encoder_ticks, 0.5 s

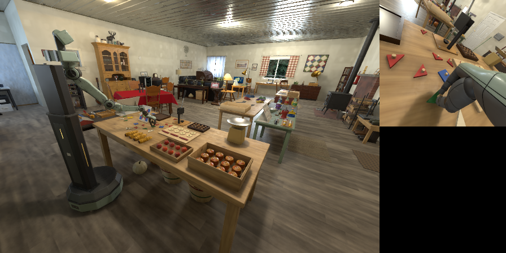R joints 50 33 49 -7 -46 13, 533 -547 39, 0 1 -100, 50 -86 -1, 0, tips 20 43 149, 22 69 151, 8 53 80, -13 50 71. Torso joints 758. Base. Camera -1034 -1468 756, 89 24 -38, 27 -96 3
2622,2426,2605,1963,1523,2195,0,20,43,149,22,69,151,8,53,80,-13,50,71,758,0,0,2048

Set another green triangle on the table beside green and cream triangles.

2618,2424,2602,1955,1531,2202,0,19,47,147,22,64,149,8,53,80,-13,50,71,758,0,0,2048
